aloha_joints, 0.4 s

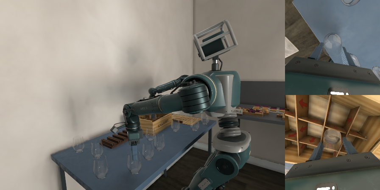R joints 95 15 -110 68 -78 74 16, 555 -80 896, 0 0 -100, 57 -82 0, 63. L joints 77 115 -92 122 87 -75 -124, 228 504 903, 0 0 -100, 76 -65 0, 57. Torso joints 390. Base. Camera -258 988 1281, 65 -75 -15, -76 -65 -4
[1.339, 2.010, -1.608, 2.122, 1.527, -1.312, -2.165, 0.52, 1.651, 0.261, -1.927, 1.182, -1.367, 1.290, 0.276, 0.57, 0.390, 0.000, 0.000, 0.000]

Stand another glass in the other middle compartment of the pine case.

[1.416, 1.978, -1.363, 2.190, 1.662, -1.581, -2.074, 0.46, 1.682, 0.270, -1.915, 1.196, -1.352, 1.318, 0.278, 0.67, 0.389, 0.000, 0.000, 0.000]
